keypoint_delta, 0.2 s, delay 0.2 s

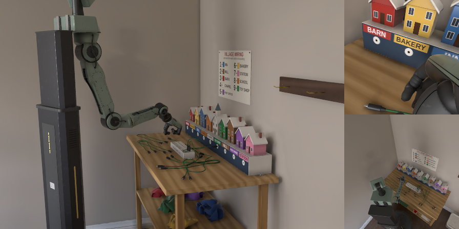R -14 566 2514, -19 89 41, 91 1 40, 11, tips 22 35 129, 23 78 131, 8 52 90, -13 48 80. Base. Camera 613, 0 17 99, 100 2 0

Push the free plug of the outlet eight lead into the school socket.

R500509499496498504504497508t500499500i500501500m500500500r500500499 B500500500
